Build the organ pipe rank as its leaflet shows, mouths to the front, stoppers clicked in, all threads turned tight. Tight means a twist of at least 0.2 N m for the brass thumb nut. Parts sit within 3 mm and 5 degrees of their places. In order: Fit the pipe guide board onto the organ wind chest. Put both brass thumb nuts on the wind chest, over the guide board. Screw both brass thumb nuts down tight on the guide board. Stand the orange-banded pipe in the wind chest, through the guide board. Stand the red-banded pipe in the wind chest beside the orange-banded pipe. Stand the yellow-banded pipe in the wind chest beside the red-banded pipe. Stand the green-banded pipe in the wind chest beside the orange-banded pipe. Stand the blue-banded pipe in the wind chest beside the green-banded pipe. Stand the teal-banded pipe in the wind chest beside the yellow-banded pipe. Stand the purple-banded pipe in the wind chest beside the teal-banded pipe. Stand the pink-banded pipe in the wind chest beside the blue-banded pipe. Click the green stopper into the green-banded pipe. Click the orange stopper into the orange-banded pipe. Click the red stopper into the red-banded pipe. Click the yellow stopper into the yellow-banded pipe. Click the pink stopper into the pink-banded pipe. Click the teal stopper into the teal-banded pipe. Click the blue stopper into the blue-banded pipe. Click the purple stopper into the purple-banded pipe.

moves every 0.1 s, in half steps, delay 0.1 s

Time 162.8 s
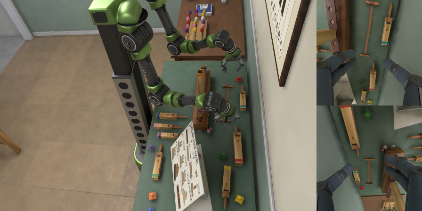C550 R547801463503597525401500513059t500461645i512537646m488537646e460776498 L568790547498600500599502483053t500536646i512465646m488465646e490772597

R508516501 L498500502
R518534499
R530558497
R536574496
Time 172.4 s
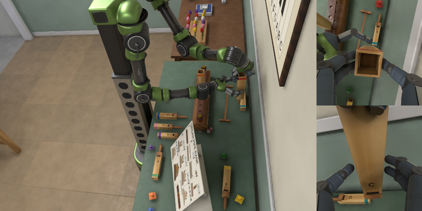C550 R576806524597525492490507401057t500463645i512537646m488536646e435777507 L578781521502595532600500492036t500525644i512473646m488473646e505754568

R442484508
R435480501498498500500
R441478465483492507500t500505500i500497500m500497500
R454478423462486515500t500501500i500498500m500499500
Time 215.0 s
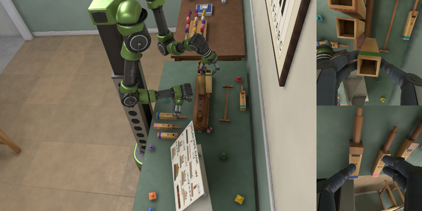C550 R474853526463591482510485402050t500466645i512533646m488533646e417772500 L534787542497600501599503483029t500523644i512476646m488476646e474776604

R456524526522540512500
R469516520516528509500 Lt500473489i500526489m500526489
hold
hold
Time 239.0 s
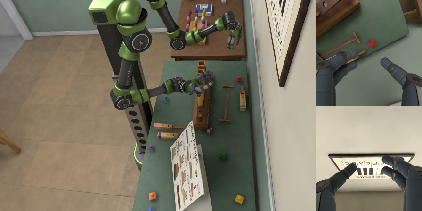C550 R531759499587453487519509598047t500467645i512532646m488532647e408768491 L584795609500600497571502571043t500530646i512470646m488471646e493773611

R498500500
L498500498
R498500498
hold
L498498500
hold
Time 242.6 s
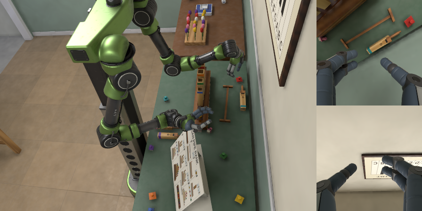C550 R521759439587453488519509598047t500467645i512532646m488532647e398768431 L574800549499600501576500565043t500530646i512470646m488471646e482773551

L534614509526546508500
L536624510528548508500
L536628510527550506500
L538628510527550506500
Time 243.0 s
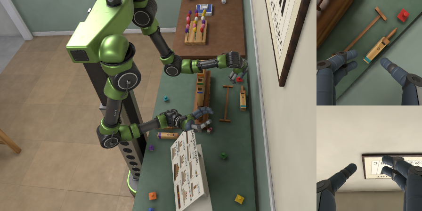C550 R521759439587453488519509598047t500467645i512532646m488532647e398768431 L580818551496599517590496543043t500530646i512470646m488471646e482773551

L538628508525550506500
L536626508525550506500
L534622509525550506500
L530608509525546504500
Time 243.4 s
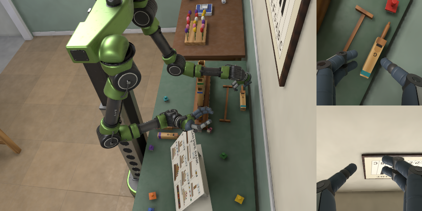C550 R521759439587453488519509598047t500467645i512532646m488532647e398768431 L587839553499595533599496515043t500530646i512470646m488471646e487771549

L526590508521540503500
L519566505516532501500
L512548502512526502500
L506528501
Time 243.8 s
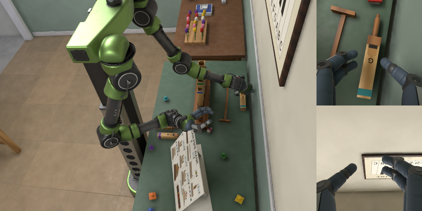C550 R521759439587453488519509598047t500467645i512532646m488532647e398768431 L592857555506589545599499489043t500530646i512470646m488471646e497766547

hold
L500502500500502500500
hold
hold
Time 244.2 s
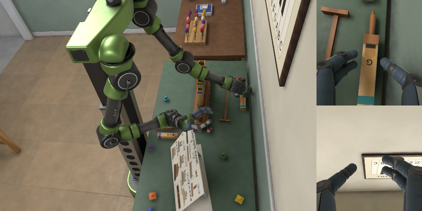C550 R521759439587453488519509598047t500467645i512532646m488532647e398768431 L593860555508588547599500483042t500530646i512470646m488471646e499765547

Lt500502499
R498492500 L500508500
R498476500 L500526500500500500500
R498462500 L502536500t500502500
R498450500 L502538500
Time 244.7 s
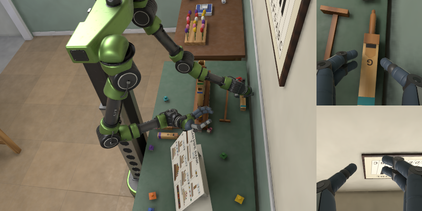C550 R521757439587453488519509598047t500467645i512532646m488532647e397767431 L592862555509588547599499483043t500530645i512470646m488471646e502763546

R498446500 L502528500t500496500i500505500m500505500
R498448500 L502518500
R498460500 L500510500500500502500t500496500i500505500
R498476500 Lt500496500i500505500m500505500
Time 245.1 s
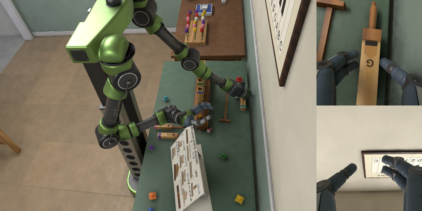C550 R521748439588453488519509598047t500467645i512532646m488532647e396767431 L593867555509588547599499483035t500526645i512474646m488474646e511757544

Lt500496500i500505500m500504500
Lt500501500i500501500m500500501
Lt500489497i500508498m500508498
L498498500t500477491i500517494m500518494
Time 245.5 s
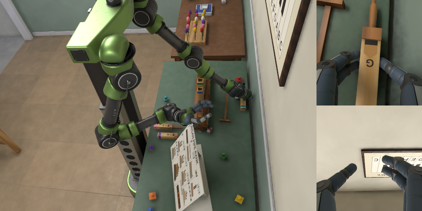C550 R521746439587453488519509598047t500467645i512532646m488532647e396767431 L593868555508588547599500483032t500525645i512476647m488476647e513756544

L498496500t500469485i500524490m500525490e494506501
L498490500t500472486m500524490e473522507
L498480500t500473487i500525490m500525490
L498468500t500474488
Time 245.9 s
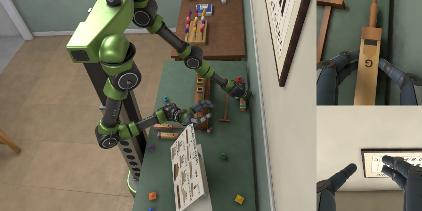C550 R521747439587453488519509598047t500467645i512532646m488532647e396767431 L593867555508588547599500483027t500521644i512477646m488477647e512757544

L488448500504494499500
L467424497509482503500
L450402494511474502500
L446386495508472499500
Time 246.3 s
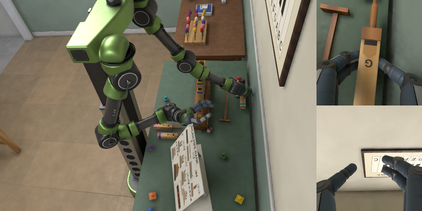C550 R521746439587453488519509598047t500467645i512532646m488532647e396767431 L592860555506587549599500486027t500521644i512477646m488477647e499765546

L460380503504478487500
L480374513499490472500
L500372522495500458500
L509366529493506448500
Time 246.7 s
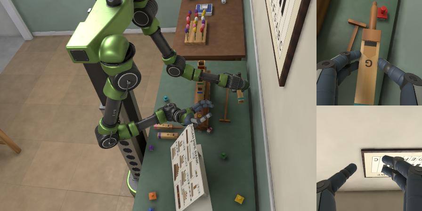C550 R521746439587453488519509598047t500467645i512532646m488532647e396767431 L585841554505586551600495499027t500521644i512477646m488477647e484772548

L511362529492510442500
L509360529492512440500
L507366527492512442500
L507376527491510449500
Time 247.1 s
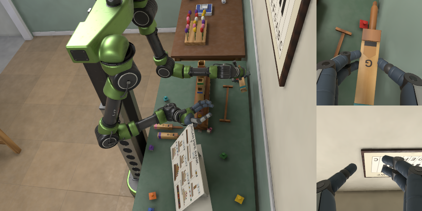C550 R521746439587453488519509598047t500467645i512532646m488532647e396767431 L587818559533582546593465495027t500521644i512477646m488477647e468776553

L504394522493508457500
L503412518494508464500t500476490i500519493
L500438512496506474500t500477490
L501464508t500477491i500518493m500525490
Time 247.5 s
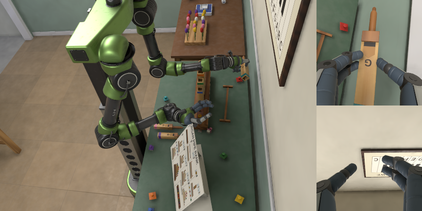C550 R521746439587453488519509598047t500467645i512532646m488532647e396767431 L588799562556572540581441493025t500521643i512480646m488477647e458777555

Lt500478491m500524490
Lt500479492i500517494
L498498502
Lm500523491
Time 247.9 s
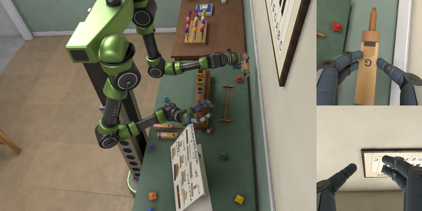C550 R521746439587453488519509598047t500467645i512532646m488532647e396767431 L589795563561569538577436492025t500521644i512480646m488477647e456777556

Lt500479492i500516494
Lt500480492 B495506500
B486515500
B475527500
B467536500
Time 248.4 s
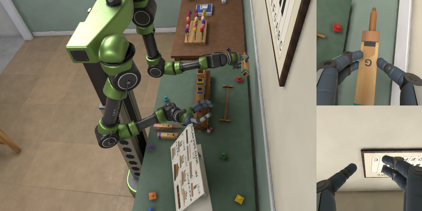C550 R519747442588453487519508598047t500467645i512532646m488532647e392767437 L587795566561569539577437492025t500521644i512480646m488477647e452777562

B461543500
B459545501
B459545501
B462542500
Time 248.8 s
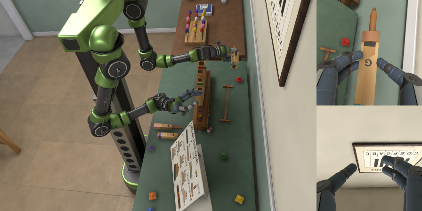C550 R506746462587453488518509598047t500467645i512532646m488532647e382767452 L574794586561569538577436492025t500521644i512480646m488477647e442777578

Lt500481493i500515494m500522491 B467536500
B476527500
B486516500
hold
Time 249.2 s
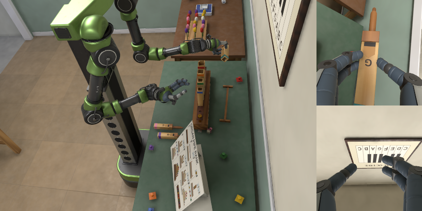C550 R495746479587453488518509598047t500467645i512532646m488532647e371767470 L563795603561569538577436492025t500521644i512480646m488477647e431777595

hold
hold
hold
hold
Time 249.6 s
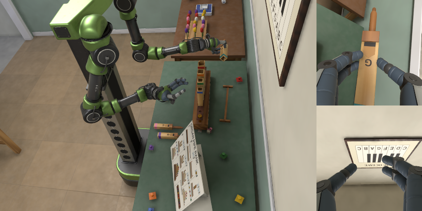C550 R496747479588453488519509598047t500467645i512532646m488532647e370767471 L563795603561569538577436492025t500521644i512480646m488477647e430777596

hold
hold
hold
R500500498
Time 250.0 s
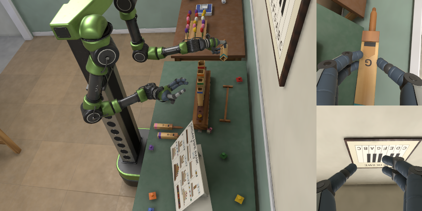C550 R495746480587453488518509598047t500467645i512532646m488532647e370767471 L562795604561569538577436492025t500521644i512480646m488477647e430777596

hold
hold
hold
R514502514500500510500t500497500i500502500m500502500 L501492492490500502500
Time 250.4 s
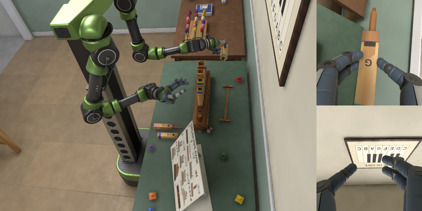C550 R495747480587453488518509598047t500467645i512532646m488532647e370767471 L563795604561569538577436492025t500521644i512480646m488477647e430777596

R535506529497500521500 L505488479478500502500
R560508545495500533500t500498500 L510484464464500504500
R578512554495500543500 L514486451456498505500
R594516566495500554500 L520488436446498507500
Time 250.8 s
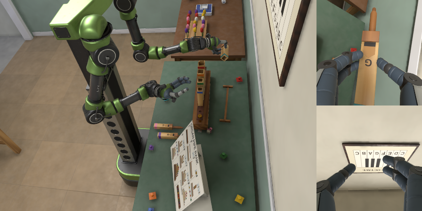C550 R500748483591461488518512598051t500465645i512533646m488533647e374768471 L564794601561573531577437499026t500521644i512480646m488477647e432777596

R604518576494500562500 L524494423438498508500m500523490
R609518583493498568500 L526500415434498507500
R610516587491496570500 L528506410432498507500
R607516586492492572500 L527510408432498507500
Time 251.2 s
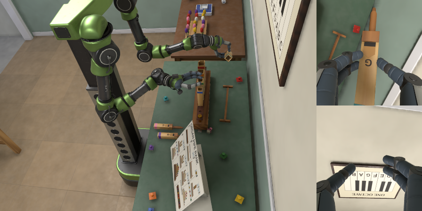C550 R518751495599493488513520597051t500465645i512533646m488534647e391775477 L568793588557582506580443520025t500521644i512480646m488477646e439777595

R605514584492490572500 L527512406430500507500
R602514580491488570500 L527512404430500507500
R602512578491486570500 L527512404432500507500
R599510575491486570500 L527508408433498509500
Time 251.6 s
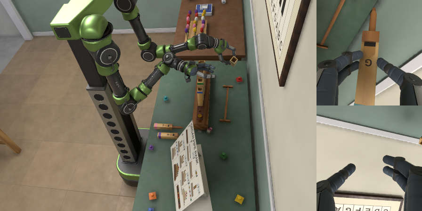C550 R536755509594533492499527596051t500465645i512534646m488534647e415777491 L573795572554580473582459541025t500521644i512480646m488477646e445776594

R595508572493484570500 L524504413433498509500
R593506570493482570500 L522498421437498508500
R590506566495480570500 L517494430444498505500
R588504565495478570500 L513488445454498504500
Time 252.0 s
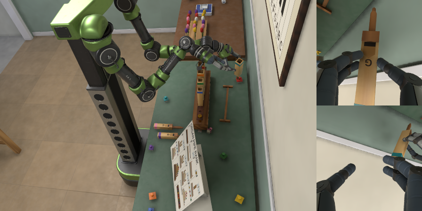C550 R553758522574567497480527594051t500465645i512534646m488534647e442770505 L577796556550567445583482554025t500521644i512480646m488477646e450774593

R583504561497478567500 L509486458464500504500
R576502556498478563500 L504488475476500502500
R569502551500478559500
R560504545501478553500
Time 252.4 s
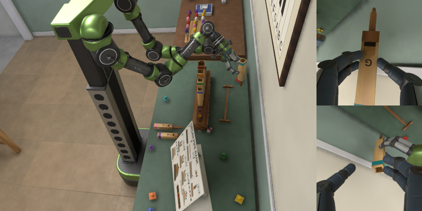C550 R569761535538593502457515589051t500465645i512534646m488534647e472748517 L580794548549553431582498557025t500521644i512480646m488477646e453774592

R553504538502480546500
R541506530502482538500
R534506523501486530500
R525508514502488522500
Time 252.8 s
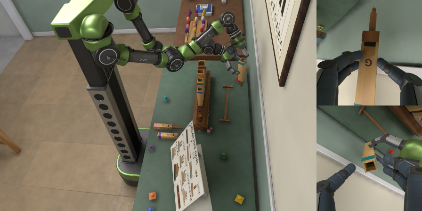C550 R577762541513599505446503584051t500465645i512534646m488534647e483732520 L580794547549552430582498557025t500521644i512480646m488477646e453774592

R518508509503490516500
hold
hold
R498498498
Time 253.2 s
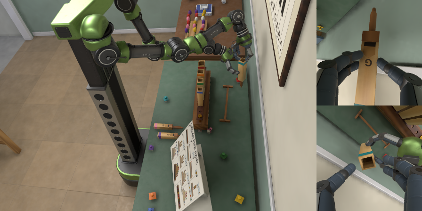C550 R581763543501600507441495580051t500465645i512534646m488534647e490720521 L580794547549552430582498557025t500521644i512480646m488477646e453774592

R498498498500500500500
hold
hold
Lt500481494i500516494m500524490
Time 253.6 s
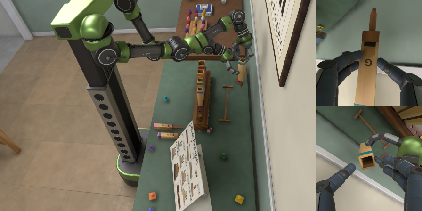C550 R581763543500600507441495580051t500465645i512534646m488534647e490719521 L580794547549552430582498557025t500521644i512480646m488477646e453774592

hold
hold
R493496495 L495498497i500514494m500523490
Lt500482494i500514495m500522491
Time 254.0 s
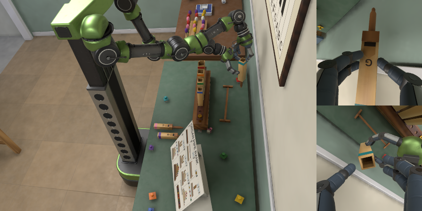C550 R581763543500600507441495580051t500465645i512534646m488534647e490719521 L580794547549552430582498557026t500522644i512481646m488478646e453774592

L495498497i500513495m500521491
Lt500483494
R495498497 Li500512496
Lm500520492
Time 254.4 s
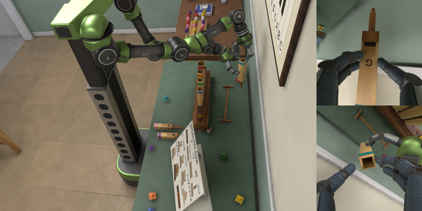C550 R580763543501600507441495580051t500465645i512534646m488534647e490720521 L580794547549552430582498557026t500522645i512481646m488478646e452774592

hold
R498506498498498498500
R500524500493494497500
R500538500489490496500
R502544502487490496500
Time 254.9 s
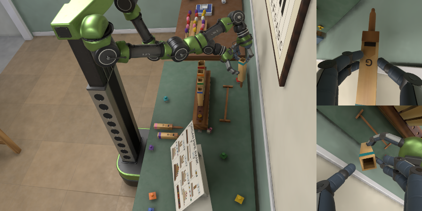C550 R581766543501600504438498579051t500465645i512534646m488534647e489720522 L580794547549552430582498557026t500522645i512481646m488478646e452774592

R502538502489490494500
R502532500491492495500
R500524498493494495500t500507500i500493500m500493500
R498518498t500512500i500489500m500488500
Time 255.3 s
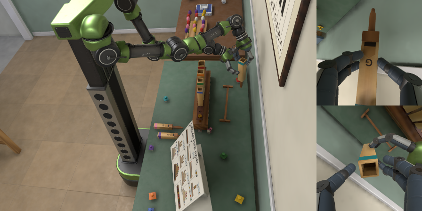C550 R582772544504600498435504576051t500465645i512533646m488533647e489721523 L580794547549552430582498557026t500522645i512481646m488478646e452774592

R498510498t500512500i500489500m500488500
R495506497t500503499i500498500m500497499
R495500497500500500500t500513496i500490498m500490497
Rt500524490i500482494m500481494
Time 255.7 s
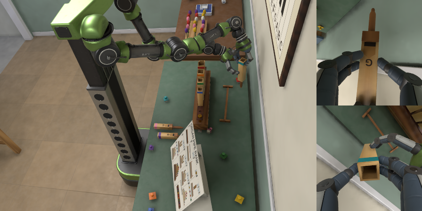C550 R582774543505600497434505575031t500476645i512524646m488524646e488722523 L580794547549552430582498557026t500522645i512481646m488478646e452774592

Rt500531485i500476491m500475491
Rt500529486
Ri500475491m500475491
hold
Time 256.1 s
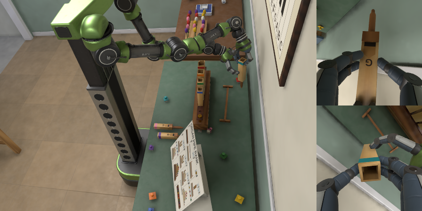C550 R582774544504600497434505575027t500478644i512523646m488523646e488722523 L580794547549552430582498557026t500522645i512481646m488478646e452774592

Lt500491497i500506498m500511496
Lt500499500i500501500m500501500
Lt500501500i500499500m500499500
Lt500503500i500497500m500498500
Lt500504500i500496500m500497500
Lt500507500i500490500m500493500
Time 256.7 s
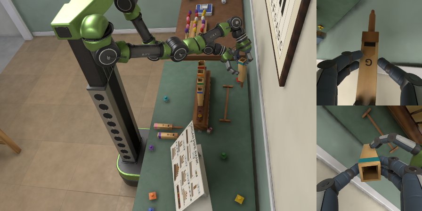C550 R582774543504600497434505575027t500478644i512523646m488523646e488722523 L580794547549552430582498557031t500525645i512479646m488475647e452774592

Lt500508500i500489500m500492500
Lm500494500
hold
Lt500502501i500498501
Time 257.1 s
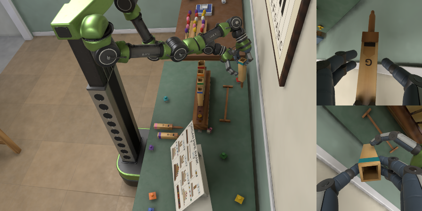C550 R582774543504600497434505575027t500478644i512523646m488523646e488722523 L580794547549552430582498557047t500533645i512469646m488468647e452774592

L496496499
L492494503
L487488510
L481482521
L473472533
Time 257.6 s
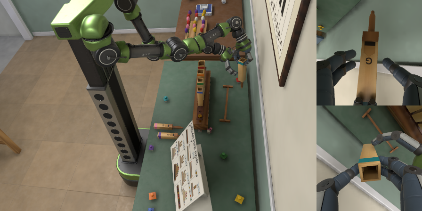C550 R582774543504600497434505575027t500478644i512523646m488523646e488722523 L578793549549552430582498557050t500534646i512467647m488467647e451774593

L466466542
L463464534497494507500t500499500i500501500m500501500
L462474512488482524500
L466482487480468540500
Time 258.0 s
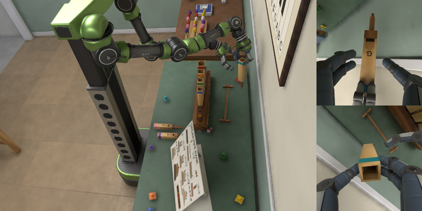C550 R582774544504600497434505575027t500478644i512523646m488523646e488722523 L573788555550552431581500558049t500534646i512468647m488467647e447775594

Rt500527488i500475490m500474490 L467490469474458549500
L469494460474452549500
L469496457473450547500
L468502453471450545500
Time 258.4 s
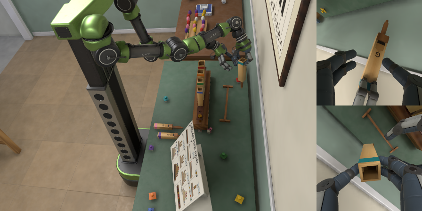C550 R582774543504600497434505575027t500478644i512523646m488523646e488722523 L568787550551556435561530573048t500533646i512468647m488468647e447775593

L467508447468448542500
L464518443466448538500
L464528441465446534500
L462534439465446532500
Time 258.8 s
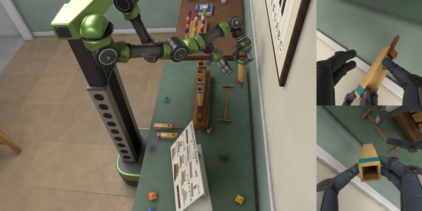C550 R582774543504600497434505575027t500478644i512523646m488523646e488721523 L563789542557557440528555579048t500533646i512468647m488468647e449775589

L463538437464446530500
L463538437462444530500
L467538436464444530500
L467534436464444530500
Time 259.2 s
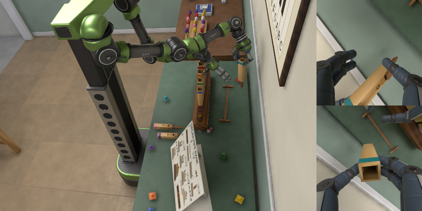C550 R582774543504600497434505575027t500478644i512523646m488523646e488721523 L557795532565556448492573568048t500533646i512468647m488468647e448774587

L467530434467444532500
L465526433469442533500
L458526432471440535500
R491500506500496500500 L450528433473440535500
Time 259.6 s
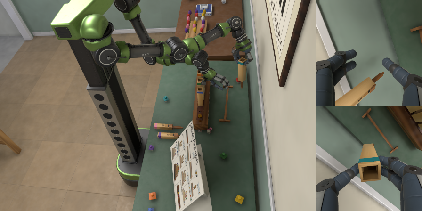C550 R582774543504600497434505575027t500478644i512523646m488523646e488721523 L552801521570559460458579545048t500533646i512468647m488468647e450774583

R479504520500488502500 L439534439475440534500
R462512541500480502500 L428540445477440534500
R445518560501474504500i500474489 L417550453477440534500
R432524578501468504500 L406560461477440532500
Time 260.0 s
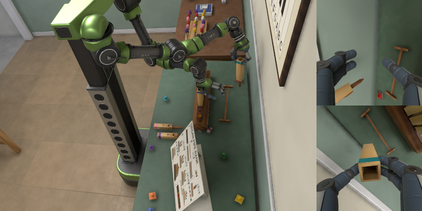C550 R579776547504600497429505570027t500478644i512523646m488523646e486725524 L542807511569569476432572514048t500533646i512468647m488468647e451772577

R422528592501464504500 L399568468477438532500
R415532601501462504500 L396572472477438532500
R412534606503462504500 L395572475479438534500
R410534606503462504500 L395572475479438534500
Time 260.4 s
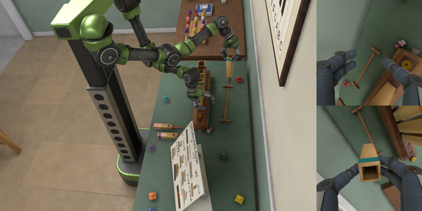C550 R566781563502600498416503554027t500478644i512523646m488523646e478734528 L526819506561579490422558478048t500533646i512468647m488468647e447773577

R410536606503460504500 L394570473481438533500
R413534601503460504500 L396570471481438533500
R422530594503462504500 L396568471481438533500
R430526580503466504500 L396568471482438535500
